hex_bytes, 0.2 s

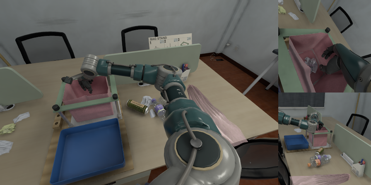R -290 466 484, -1 100 1, -76 -1 65, 28, tips 15 25 125, 24 68 126, 6 68 125, -10 40 66, -21 39 59. Base. Head -50 45. Camera 1404, 0 71 70, 100 0 0

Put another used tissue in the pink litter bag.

7D57D25EB8028037C7B5D800800800800800800800800800800800800800800800800800800800800
